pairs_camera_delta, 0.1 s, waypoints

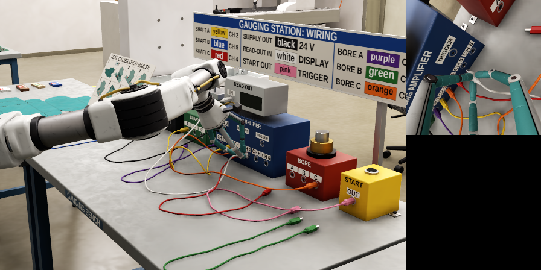R 110 52 1677, 51 65 57, -63 73 -27, 7, tips 0 -7 197, 11 5 198, -10 5 198. Base. Camera 1447, -1 -96 -28

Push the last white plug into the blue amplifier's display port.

position x=-47 y=-27 z=+22 rotation rx=+2.0 ry=+2.0 rz=-2.0 grip=+3 thumb thumb_x=+0 thumb_y=+8 thumb_z=-3 index index_x=-27 index_y=-8 index_z=-12 middle middle_x=+26 middle_y=-7 middle_z=-11 | base forward=+0 left=+0 turn_left=+0.0
